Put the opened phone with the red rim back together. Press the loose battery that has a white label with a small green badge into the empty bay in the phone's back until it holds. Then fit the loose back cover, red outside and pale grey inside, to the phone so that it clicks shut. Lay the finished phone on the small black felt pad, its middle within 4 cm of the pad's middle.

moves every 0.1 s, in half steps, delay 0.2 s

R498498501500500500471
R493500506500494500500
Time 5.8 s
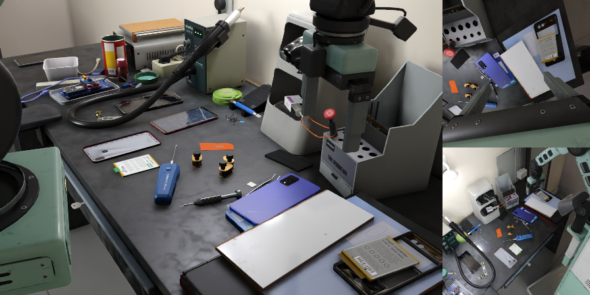C528 R538575400500600500530500405110e483457372

R485504514499484502500
R471512533496466507500
R458518551492448510500
R444524567489430513500
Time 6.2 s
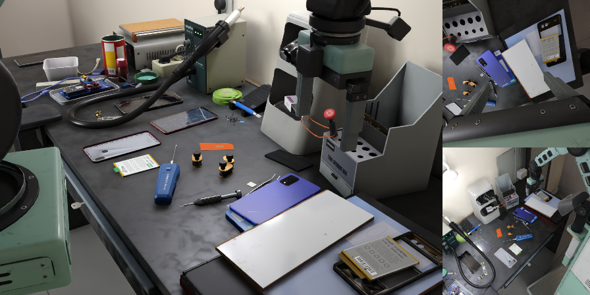C528 R535577403498600499541500409081e483458373

R435526575487418514500
R433528580485412512500
R433530582484412510500
R433530582482412509500
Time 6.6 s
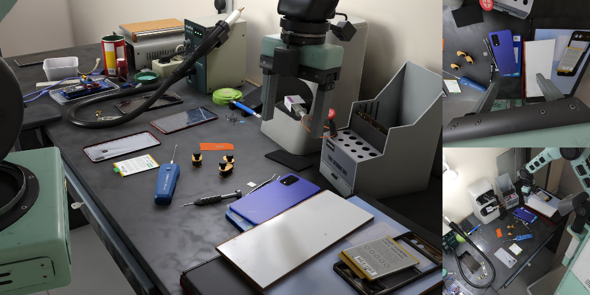C528 R523582418492599487582499443081e484464383

R437530581481412505500
R438528583480410501500
R440528585481410499500
R440528585482412496500
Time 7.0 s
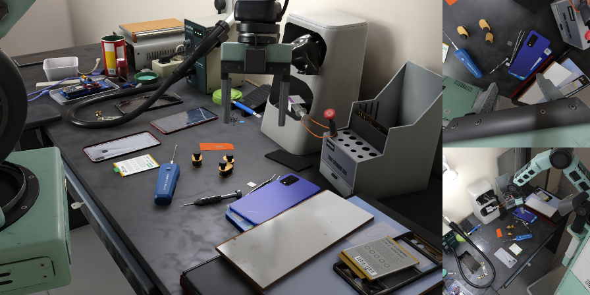C528 R511588434501596471600499501081e481473397

R442530584481412493500
R441530588482410488500
R443528590484412486500
R444528592488412485500
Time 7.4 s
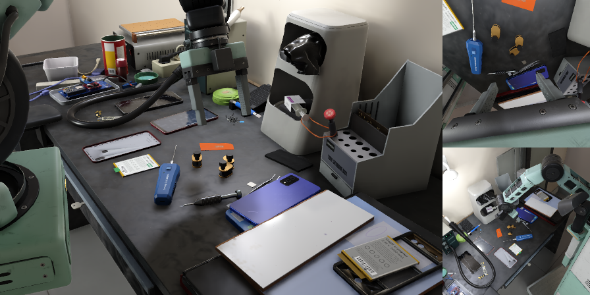C528 R499594452526591467580499560081e470482411

R443528594490412484500
R441528597493412481500
R439526597497412480500
R438526600499410480500
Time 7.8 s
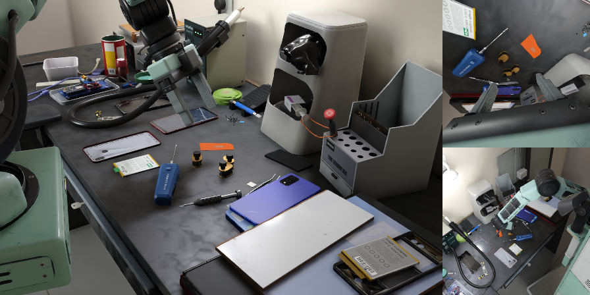C528 R488600471551584484531500595081e456490420

R436528602503410479500
R437526598505414480500
R443524588506422484500
R454516568505438488500
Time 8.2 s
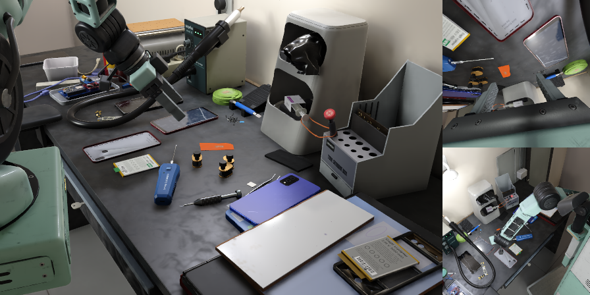C528 R475606491562576519471499596081e442496424

R469512546504458493500
R482506526503476495500
hold
hold
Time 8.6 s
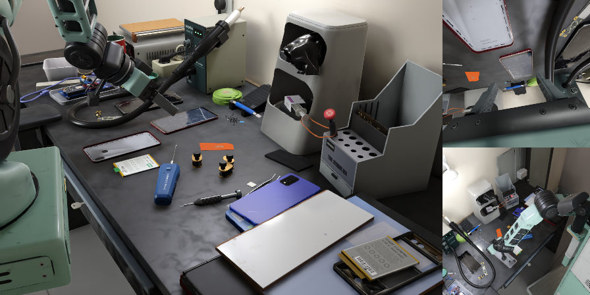C528 R468609501557571541441501581081e435499426

hold
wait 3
R501496498
hold
hold
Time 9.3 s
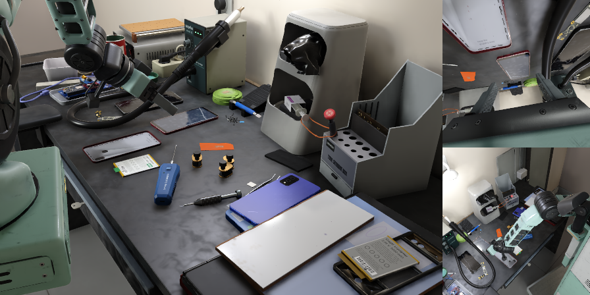C528 R468609502557571542440500580081e435499425

hold
R498506501
R498518501
R498532501
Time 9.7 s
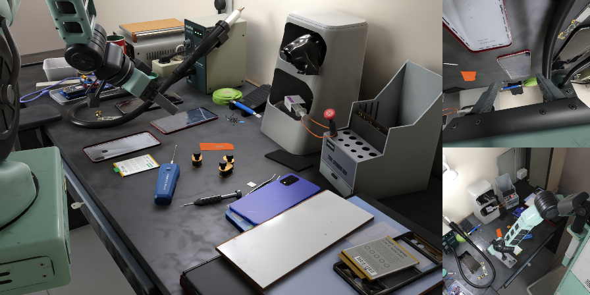C528 R468609502557571542441500580081e435499426

R498542501
R498546501
R498542501502498499500
R498532501
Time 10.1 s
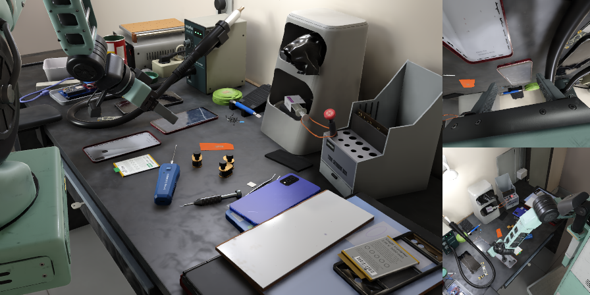C528 R468617502557571542441501580081e434506428

R498522499
R498512499
R500506500
hold
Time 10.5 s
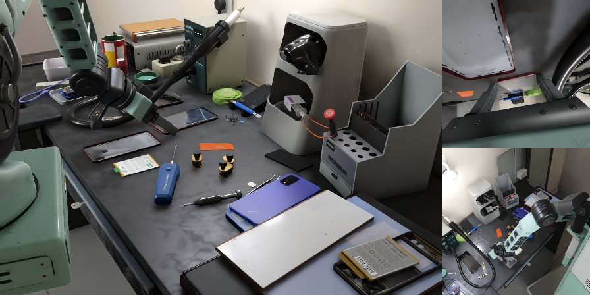C528 R468622502557570543440500580081e433510429

hold
R498504499
hold
R498500499
R498500499499502502500
R498498499
R498496499
R498496499500500500500
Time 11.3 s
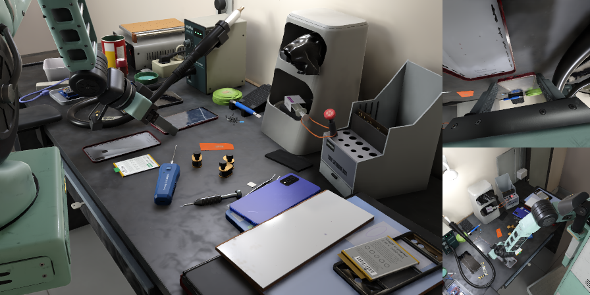C528 R468622502557571542441500580081e433510429

hold
R498498501500500500493
hold
hold
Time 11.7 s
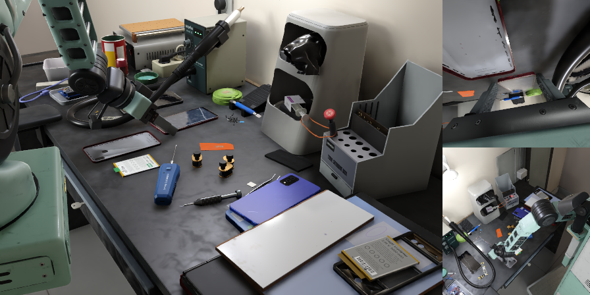C528 R467621502557571542441500581081e433509429

R499498498
hold
R499498498500500500493
hold
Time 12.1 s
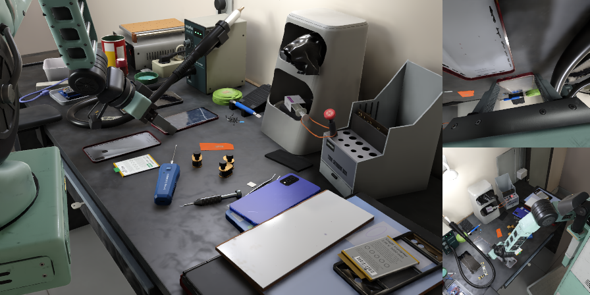C528 R467621502557571542441500581074e433509429

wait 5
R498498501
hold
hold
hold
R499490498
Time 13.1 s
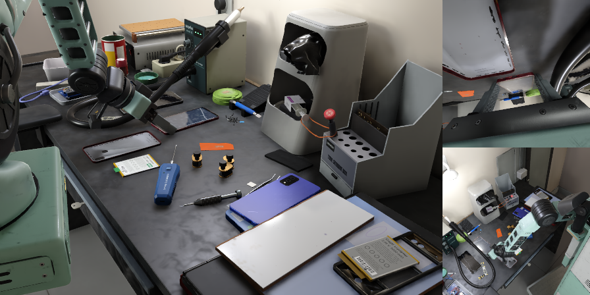C528 R467621502557571542441500581074e433509429

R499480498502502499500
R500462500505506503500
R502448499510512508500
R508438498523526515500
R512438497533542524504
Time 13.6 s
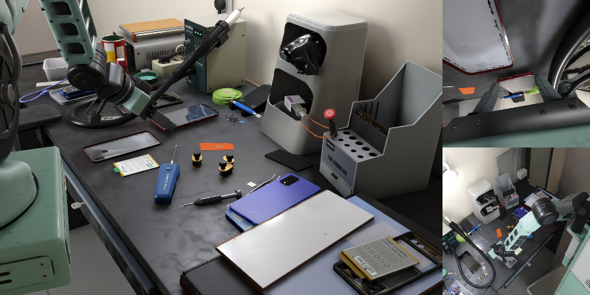C528 R467616502557571542443497582075e434504427

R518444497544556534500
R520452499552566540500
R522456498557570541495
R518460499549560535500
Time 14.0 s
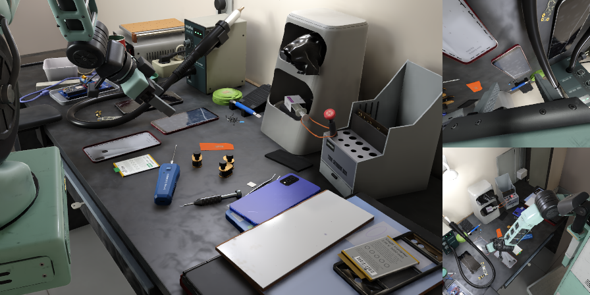C528 R470605502556571542473467591067e436495424

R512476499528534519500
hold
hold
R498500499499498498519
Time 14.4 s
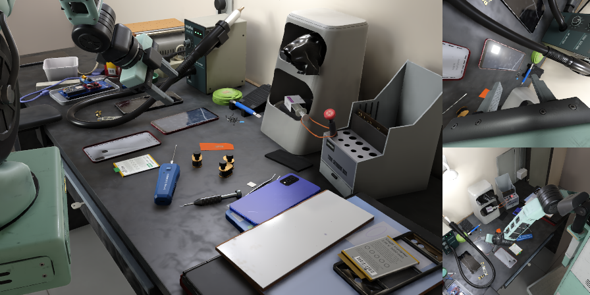C528 R474599502557571542512442581062e436492422

R496504499492490494500
R493512498482478486500
R489526499465460476500
R483536498451444465500
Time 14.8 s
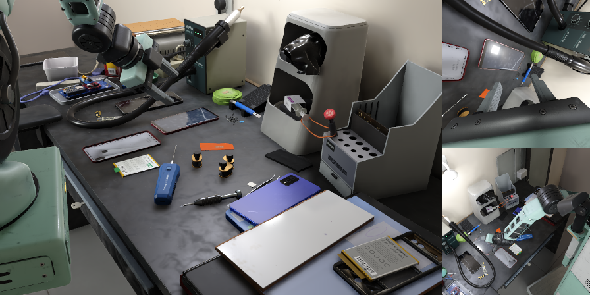C528 R473599502557571542507445583062e436493423

R479542497443434459500
R479542497445432459500
R483534498456446468500
R489522499471464479500
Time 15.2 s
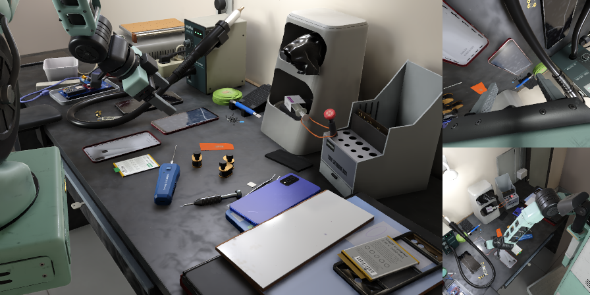C528 R470607501557571541463478590081e435499425

R494510500485482490500
hold
hold
hold
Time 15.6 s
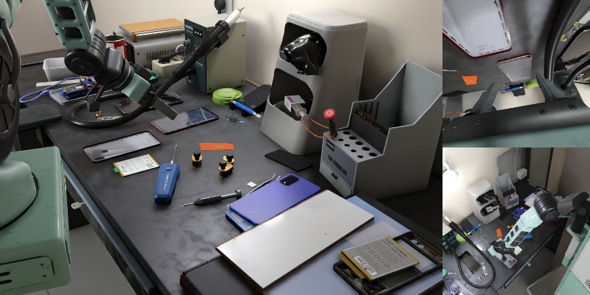C528 R468611501558571541442500581081e434501426

R499506498
R498516501
R498528501
R497536503
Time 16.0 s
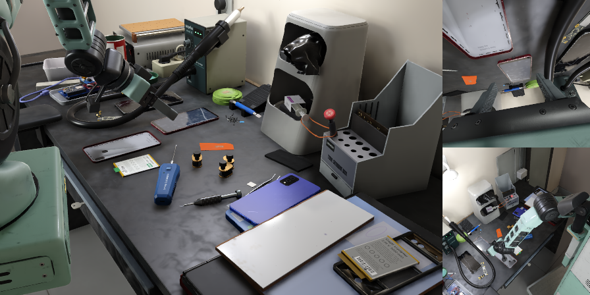C528 R468613501557571541442500582081e434502427

R498538501
R498532501
R498520501
R498510501
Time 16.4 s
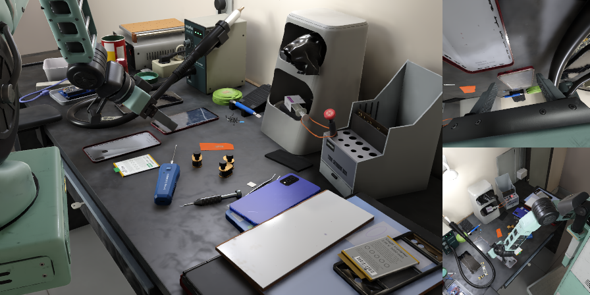C528 R468620502558571541442500582081e433508429

hold
R499500498
hold
hold
R500498500500500500493
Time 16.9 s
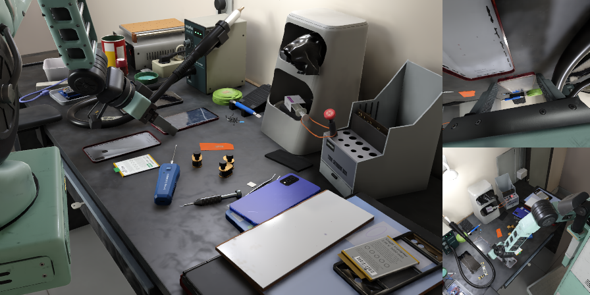C528 R468622502557571541442500582081e433510429

hold
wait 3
R499500498500500500493
hold
hold
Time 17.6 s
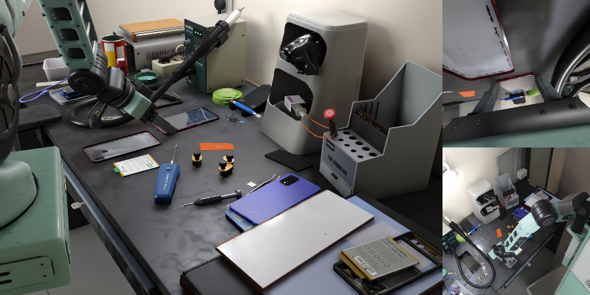C528 R468621502557571541442500582074e433510429

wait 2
R498492501
R500480500502502499500
R502460499505506503500
R504446499510512506500
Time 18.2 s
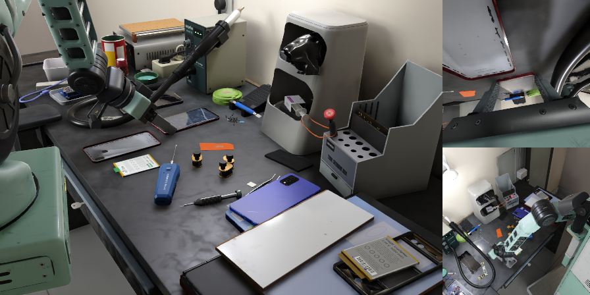C528 R468620502557571541442500582074e433509429

R506438500523526515500
R510438499535542524500
R516442498546556531500
R520450497554566537500
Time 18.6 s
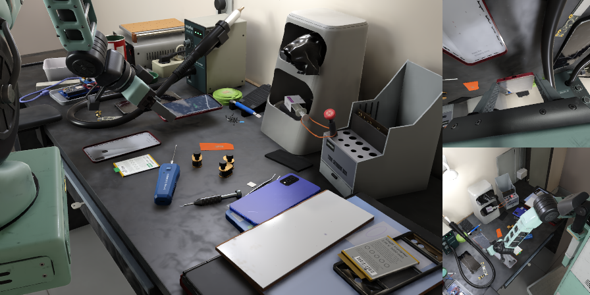C528 R469609502557571541458482589074e434500426

R523454500558570538500
R525454500558570540500
R523450500560570540500
R523448500562568537500e504470484
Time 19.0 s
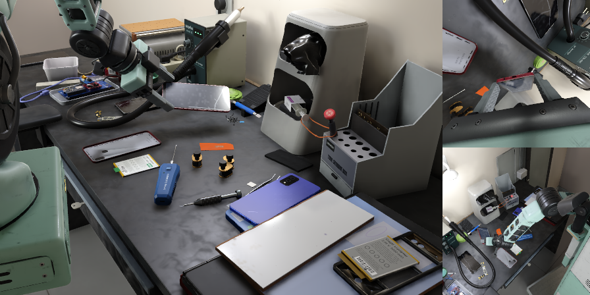C528 R473601502558571541503448585074e435494423

R523450502565568534500e494474485
R526452503567566534500e494478487
R522460504570564531500e496488493
R522464506574564530500e503492495
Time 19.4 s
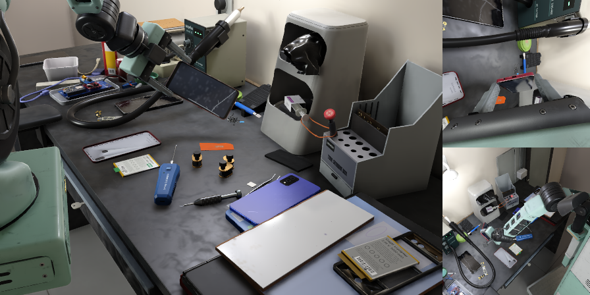C528 R478590502560567544556426536074e435487420

R522474506577562531500e502502501
R525482508579558532500e502508506
R527496507581554532500
R527504509582552534500
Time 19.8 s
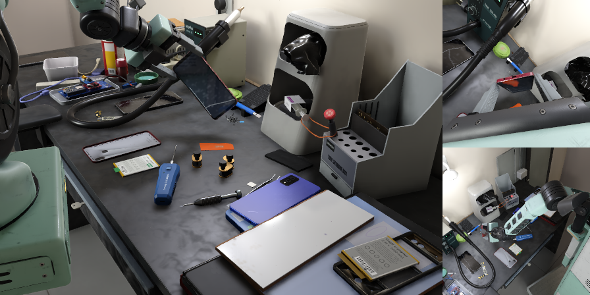C528 R483585504566556549574439471074e436487420

R525514508577546533500
R521516509570540529500e524536518
R516516504551528521500e521530515
R511510503535518513500
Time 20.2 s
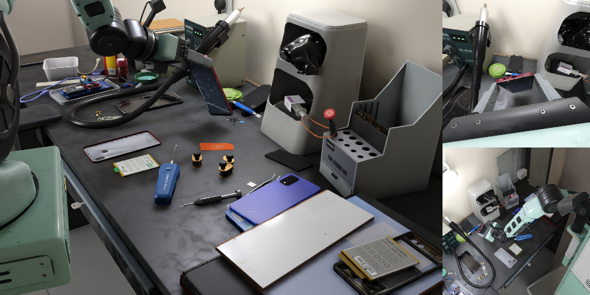C528 R488587506572544554565483426074e438493423

R504504501519508507500
R500500500507504502500
hold
hold
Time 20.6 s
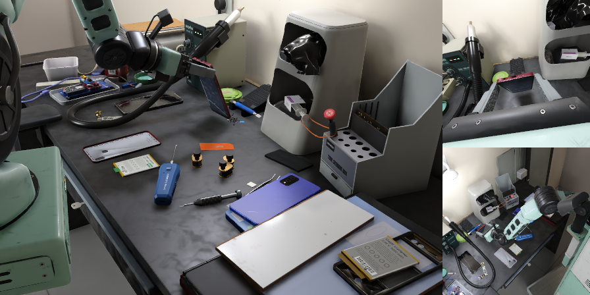C528 R490589506574540554559500420074e440496424

R498502499500498500507
R498506499499498502500
R492514494496498507500
R484518488492498510500
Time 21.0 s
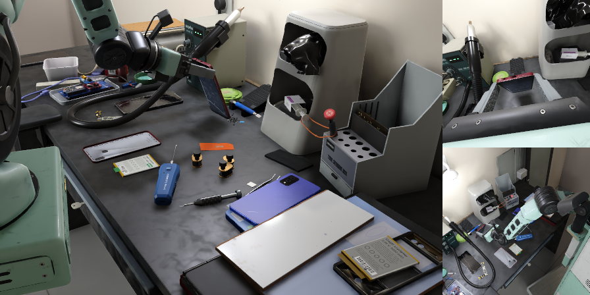C528 R490590506573541555560500420074e440496424

R476522482486498518500
R468526475480498526507
R466530472477500531500
R464530473475500532507
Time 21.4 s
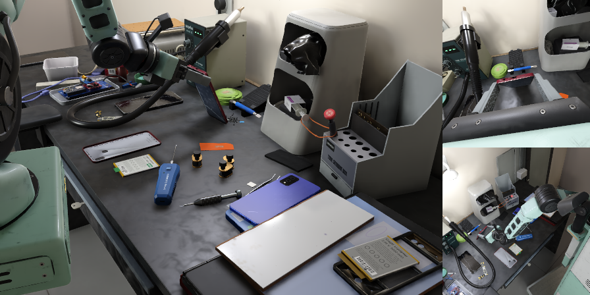C528 R486594503567554551561500421075e442493423

R466530474475500532500
R468534473476500533500
R468536475476500533500
R471538479476500533500
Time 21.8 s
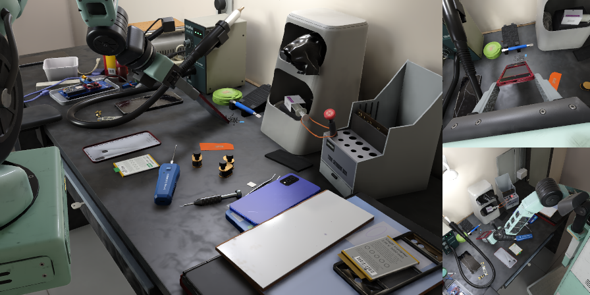C528 R479601497553575540561500421075e448490421

R474540480476500533500
R477542483475500532500
R479544485475500532500
R482544486476498533500
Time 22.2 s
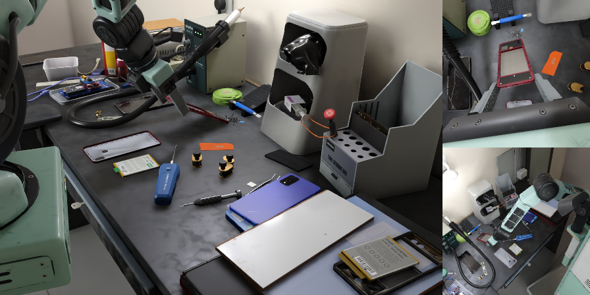C528 R474609494535590526561500420075e461493421

R486544487476498533500
R489544489475500532500
R490538492478500527500
R492532494482500524500
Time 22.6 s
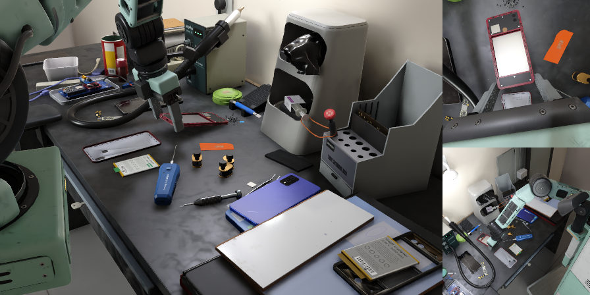C528 R471618491513599510561500421075e475505421

R495522497488500518500
R498514499492500510510
R499506498497500505509
hold
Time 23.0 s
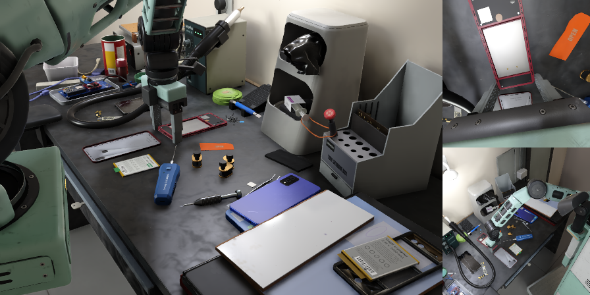C528 R470623491501600501561500421074e481515422

hold
hold
hold
hold
hold
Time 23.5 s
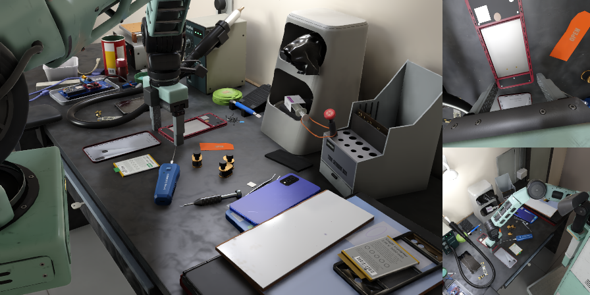C528 R470623491500600500561500421084e481516421

R498490499
R497480495500500500497
R491468484
R487460468500502500497e509452481
R480456447500504500500e511436472
R472462429500506500497e506428469
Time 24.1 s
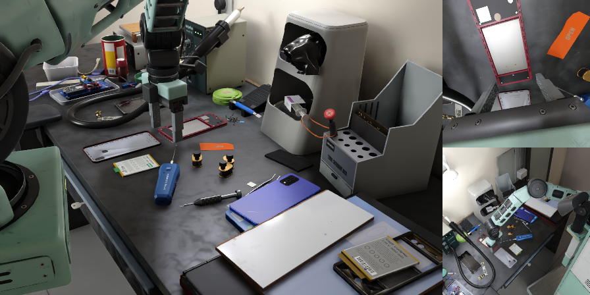C528 R469620489500600500561500421081e482512420

R466476414500510500500e498426469
R462488407498512501497e490432472
R465496408498512501500e486442477
R468498420500510500497e483452482
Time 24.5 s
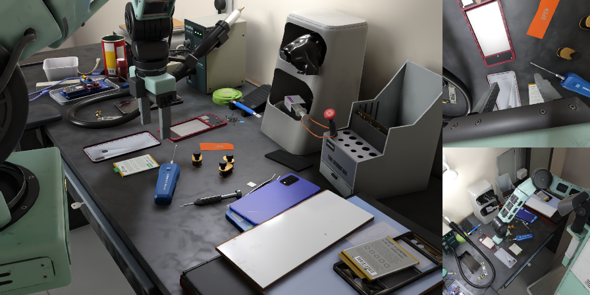C528 R464613474500600501557501417072e482495413

R476498440500508500500e486466487
R483498461498506501500
R491498482
hold
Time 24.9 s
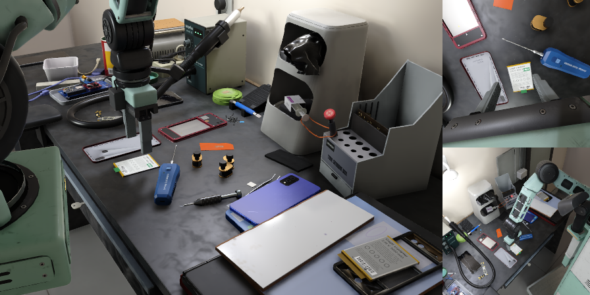C528 R458613460500600501551501414069e479487410

hold
hold
hold
R499508498
R499516498
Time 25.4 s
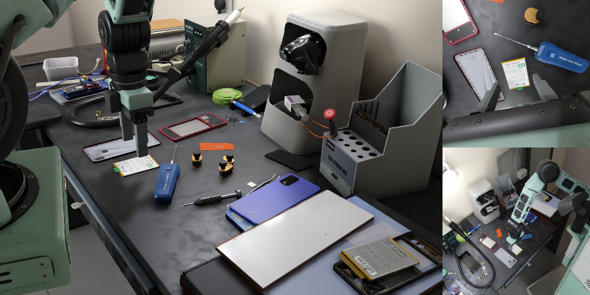C528 R458613458500600500550500413069e479487410

R498528499
R498534499
R498536499
R499530498502502499500
